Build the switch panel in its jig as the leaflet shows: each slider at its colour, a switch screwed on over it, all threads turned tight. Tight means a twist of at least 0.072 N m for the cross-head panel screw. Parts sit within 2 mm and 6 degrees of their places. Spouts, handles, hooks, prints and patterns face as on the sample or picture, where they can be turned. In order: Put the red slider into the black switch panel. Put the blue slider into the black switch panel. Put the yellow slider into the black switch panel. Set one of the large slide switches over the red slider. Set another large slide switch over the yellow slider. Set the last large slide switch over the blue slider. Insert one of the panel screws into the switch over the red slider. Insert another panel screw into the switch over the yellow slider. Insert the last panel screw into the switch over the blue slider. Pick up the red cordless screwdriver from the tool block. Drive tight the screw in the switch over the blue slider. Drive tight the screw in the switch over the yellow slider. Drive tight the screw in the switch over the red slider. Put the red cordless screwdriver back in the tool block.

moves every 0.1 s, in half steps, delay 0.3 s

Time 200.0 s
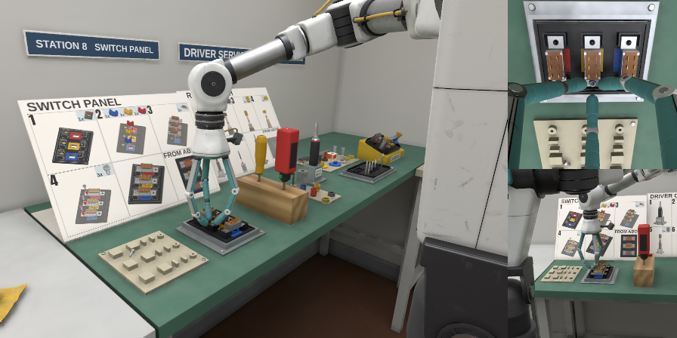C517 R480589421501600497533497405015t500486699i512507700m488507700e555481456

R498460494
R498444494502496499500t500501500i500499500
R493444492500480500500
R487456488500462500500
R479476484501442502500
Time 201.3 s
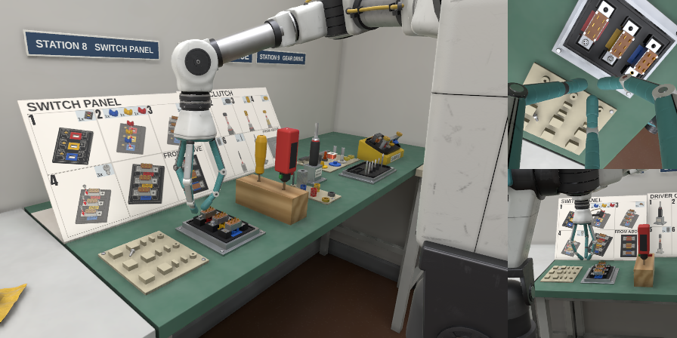C517 R473580416501600498582498443014t500487699i512507700m488507700e548477454

R471504479499420503500e472504489
R471502479499422503500
R473502478501422502500
R473506478501420502500
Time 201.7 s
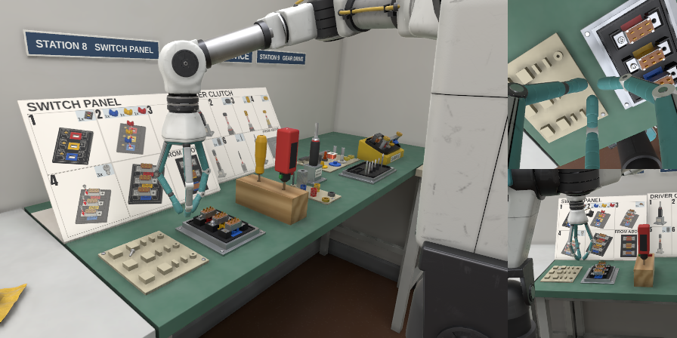C517 R468581413501600499599499487014t500487699i512507700m488507700e542479452

R471504479501420502500
R471502479501420502500
R471502479501420502500
R473504478501420502500
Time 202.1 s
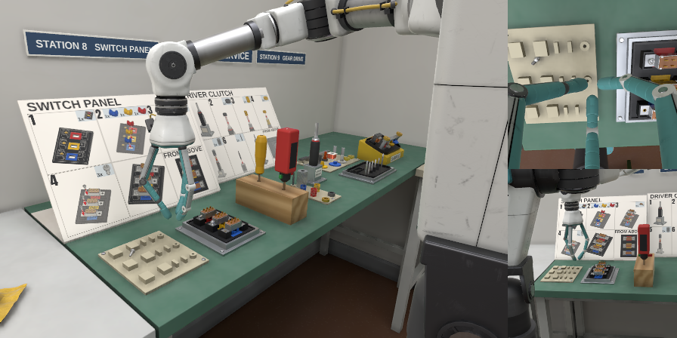C517 R463581410501600499594500533014t500487699i512507700m488507700e537479450

R471504479501420502500
R471504479501420502500
R470502477501420502500e470502483
R473504478501422502500e473504485
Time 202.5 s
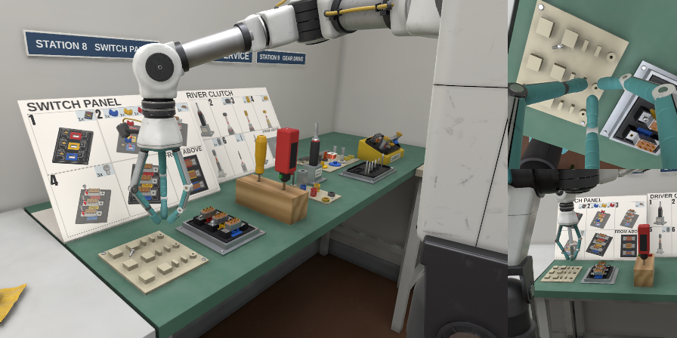C517 R458582406501600499569500572014t500487699i512507700m488507700e532481447

R473502478501422502500
R471502479500420500500
R471502479500420500500
R473504478502424499500
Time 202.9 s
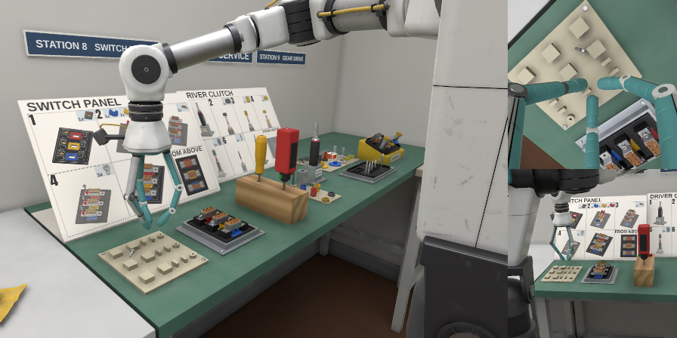C517 R453583403500600499529501596014t500487699i512507700m488507700e527482444

R476508481503430501500
R482520485501446502500
R488534490501464502500
R493540494
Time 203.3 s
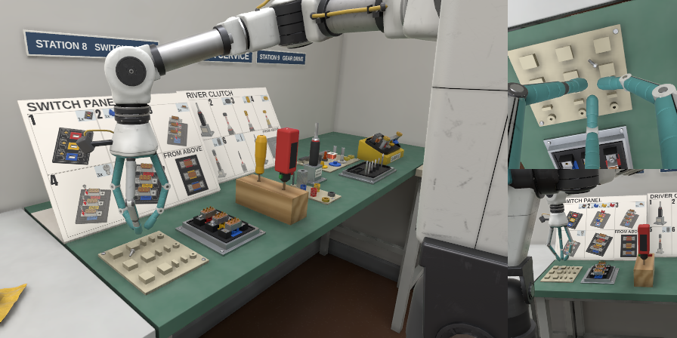C517 R448584400500600500484501599014t500487699i512507700m488507700e522484441

R499536496
R499522498
R501510497500500500500
hold
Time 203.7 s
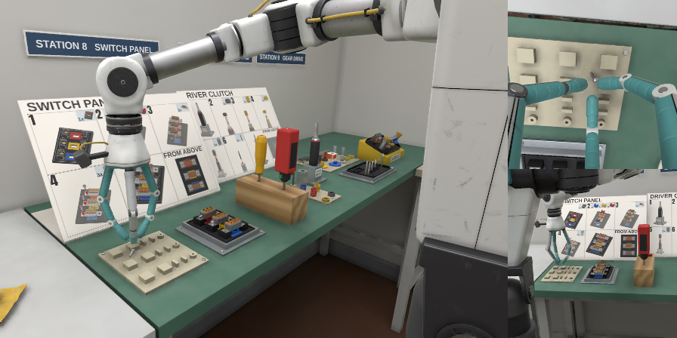C517 R446589398500600500459500591014t500487699i512507700m488507700e519487439

hold
hold
R500504496
R500512496500498500500
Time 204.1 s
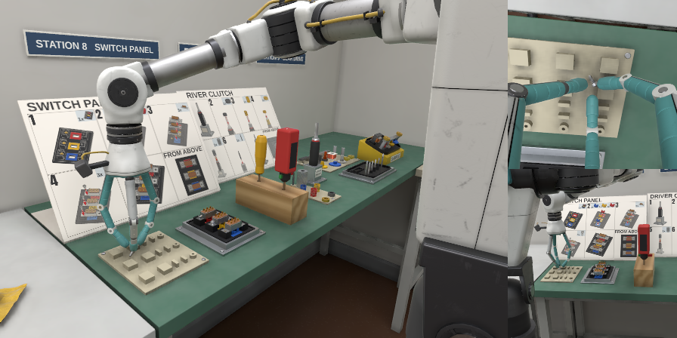C517 R446592398500600500459500591014t500487699i512507700m488507700e519489439

R501520497
R501520497
R501514497
hold
hold
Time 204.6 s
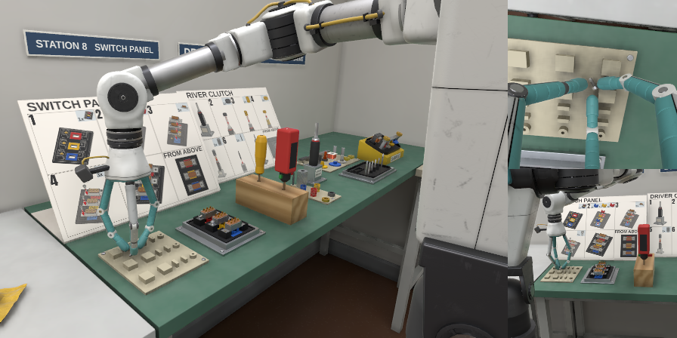C517 R446595398500600500458500591014t500487699i512507700m488507700e519490438

Rt500502500i497499500m503499500
Rt500505500i495498500m504498500
Rm504498500
Rt500505500i496497500m504498500
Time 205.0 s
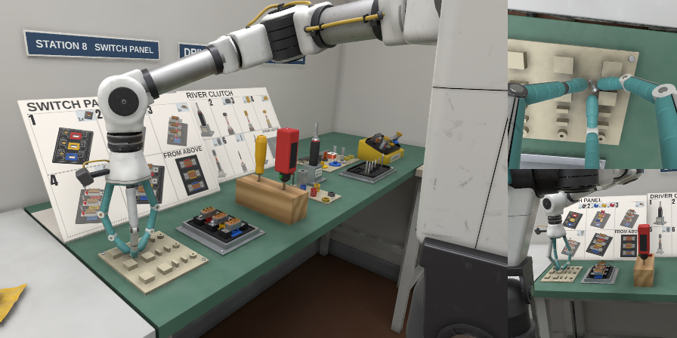C517 R446596398500600500458500591014t500487699i512507700m488507699e518491438

Rt500505500i496497500m504498500
Rt500501500i499499500m501499500
Ri498499499m502499499
Rt500500499
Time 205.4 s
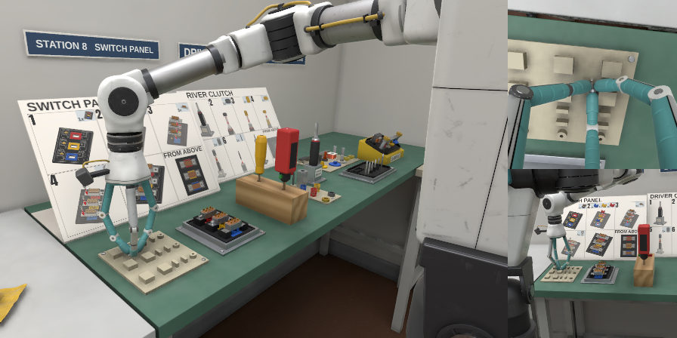C517 R446596398500600500458500591005t500492700i508505700m492505700e518491438

Rt500501499i498500499
hold
hold
R501492497
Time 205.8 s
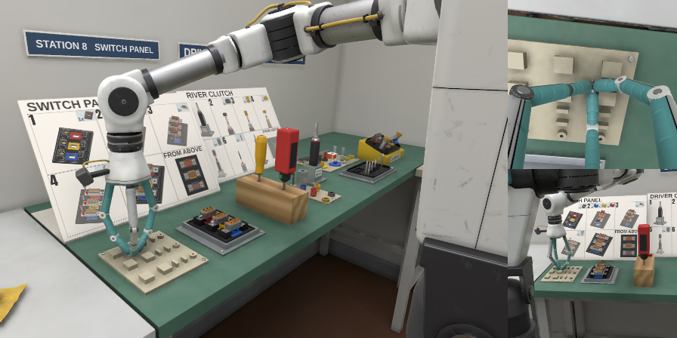C517 R446596398500600500458500591004t500492699i507504699m492505699e518491438

R501482497
R501464497m502498499
R502450499500502500500
R503448501497510497500
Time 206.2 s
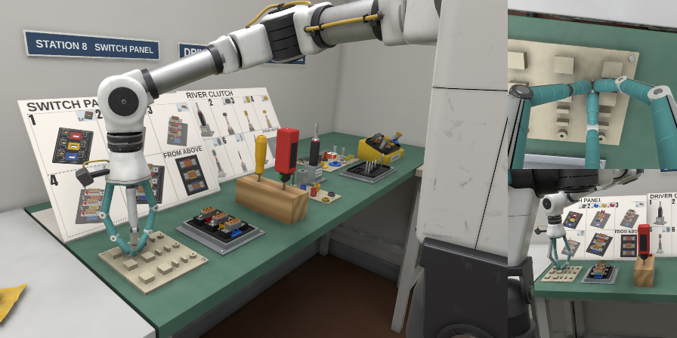C517 R446596398500600500458500591004t500492699i507504699m492505699e518491438

R507458502493520494500
R511474507489536487500e512496508
R517486511485552482500e512508508
R518494515481564477500e511516507
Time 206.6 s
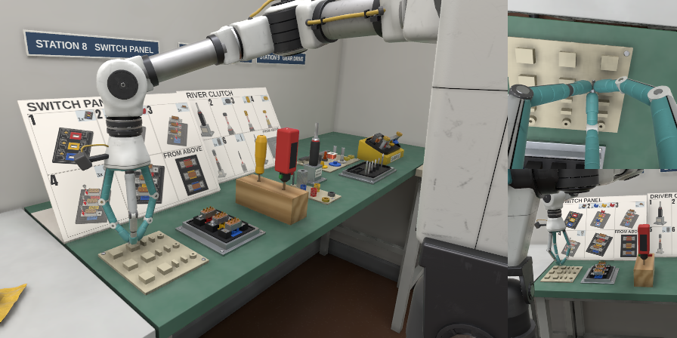C517 R446588398501600499461501592004t500492699i507505699m492504699e520488439

R520496514481570473500
R520498514482572470500
R522500513484572468500
R523498515487572464500
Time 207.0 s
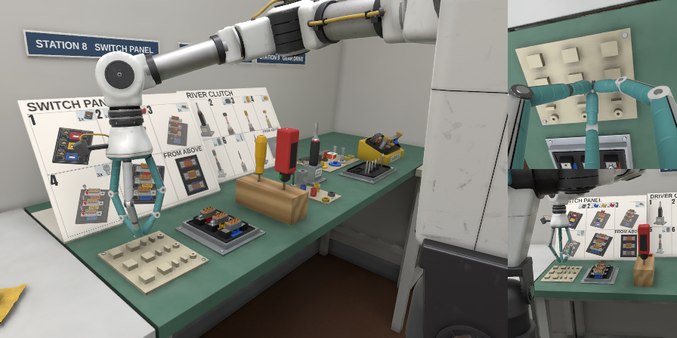C517 R449586400509599488491512599004t500492699i507505699m492504699e521488440

R523498515488570462500
R523498515490568457500
R521500516491568454500
R523500515495566453500
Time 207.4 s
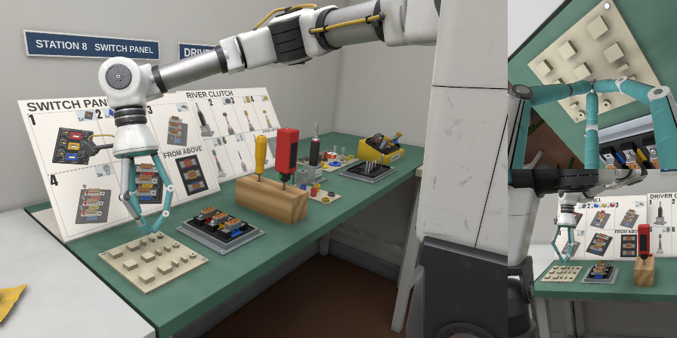C517 R454586401520594473535519592004t500492699i507505699m492504699e522492441

R522500513496564450500
R524500512499562447500
R522502513501560444500
R522500513502556444500
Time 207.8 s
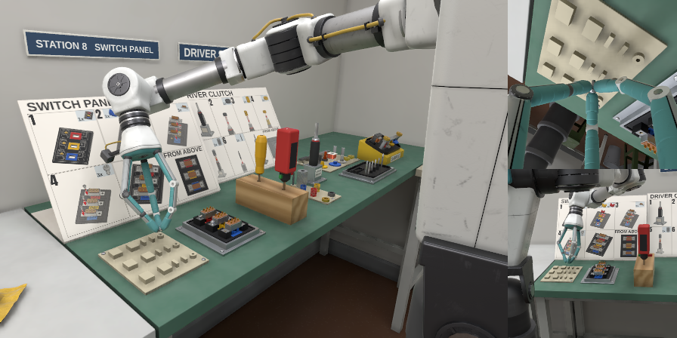C517 R458585404531586459572508569004t500492699i507505699m492504699e521497440

R521502511503550445500m502499500
R519512510504540454500
R513524506503528467500
R507532502502516482500m503499499
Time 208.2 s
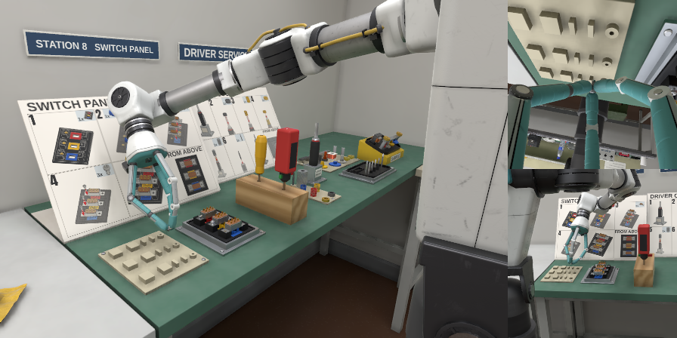C517 R462585406540574446589481541004t500492699i507505699m492504699e518502436

R504532499
R503522497501502497500
R503510497
hold
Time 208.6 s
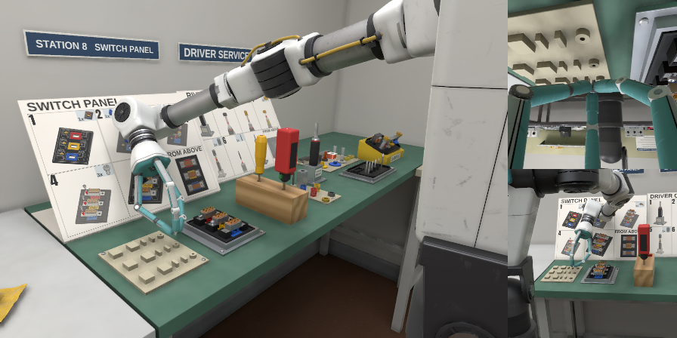C517 R464589407544567440590464525004t500492699i507505699m492505700e515509431

hold
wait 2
R502502495
R502506493i499499500
R502510493
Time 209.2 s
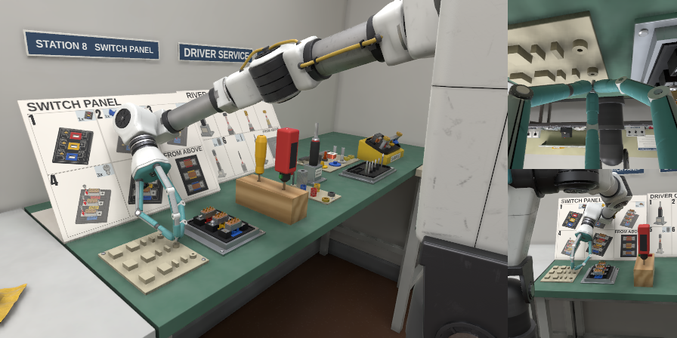C517 R464591407544567440589463525004t500492699i507505699m492505700e514511430

R500508496
R499506498i498499499
R500504500
R499502503
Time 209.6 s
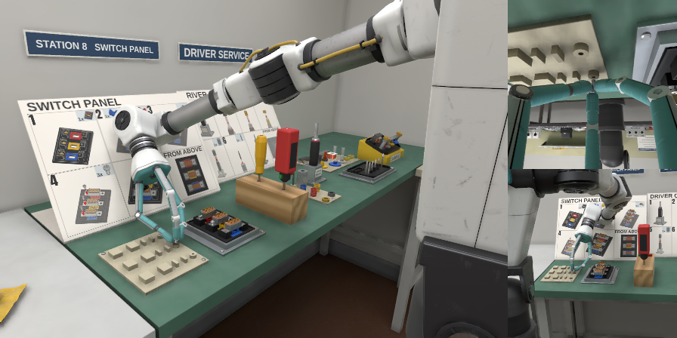C517 R464593406544567440589463525004t500492699i508504700m492505700e514511429

R499500503
R499500503
R499502503
Ri499500500
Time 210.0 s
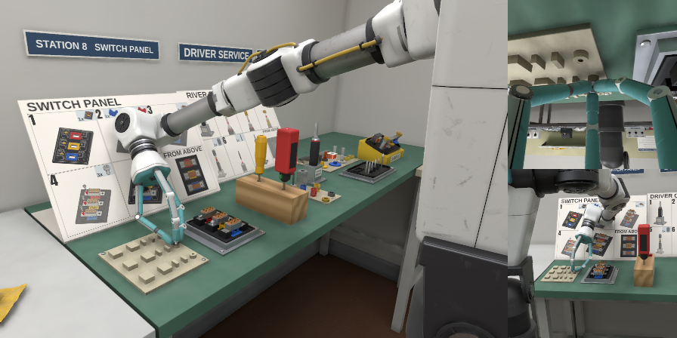C517 R464594407544567440589463525004t500492699i507504699m492505700e513513428

Ri500499500m501499499
Rm501499499
hold
hold
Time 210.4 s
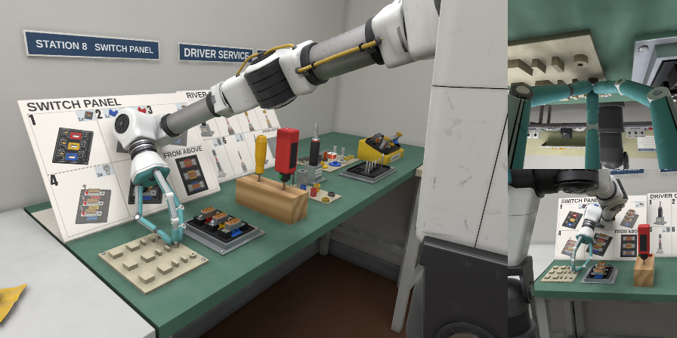C517 R463594408544567440589463525002t500493699i505505699m493504699e512513426

Rm501500500
Rt500497500i504501500m498501500
Rt500493501i507502501m495503501
Ri508503501
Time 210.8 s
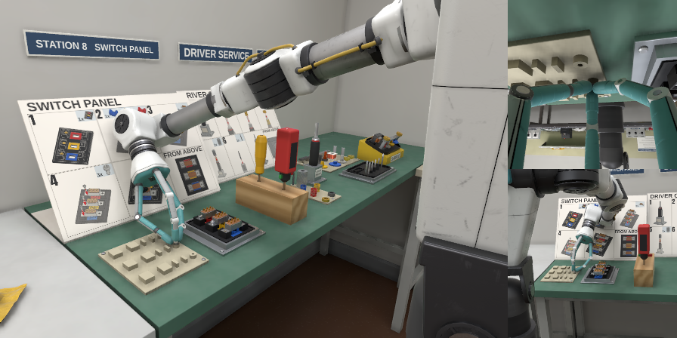C517 R463594408544567440589463525002t500493699i505505699m493504699e512513426

Rt500496500i508503501
Ri509503502m498501500
Rt500499500i509503503
Ri502500501
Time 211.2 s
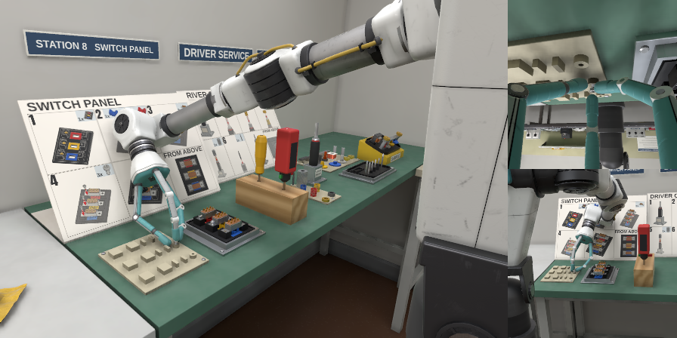C517 R463594408544567440589463525011t500486700i507506698m488506700e512513426

Ri498499500
hold
hold
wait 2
R503496497
